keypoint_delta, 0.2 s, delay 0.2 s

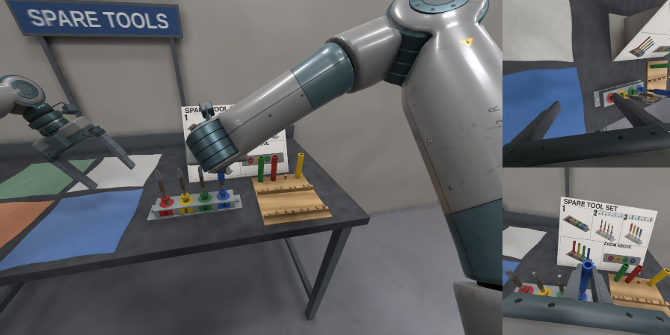R -95 269 492, -14 53 84, 99 0 16, 21. L -427 320 472, 42 91 8, 88 -42 19, 128. Base. Head -11 32. Camera 449, 0 53 85, 100 0 0

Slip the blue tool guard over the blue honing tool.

R500513500519499503479499496 L500500500
